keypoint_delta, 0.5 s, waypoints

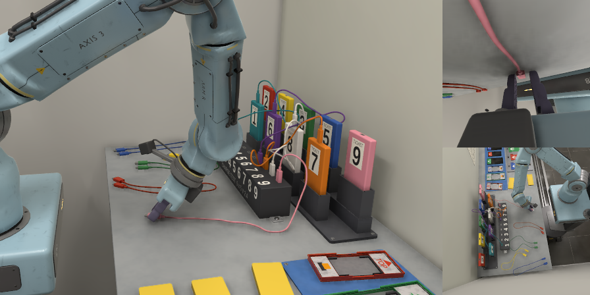R -114 396 812, -58 81 7, -10 1 -99, 21. Base. Camera 1212, 1 31 95, 100 -3 0

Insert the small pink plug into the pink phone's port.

R500502500498500479502500521 B500500500
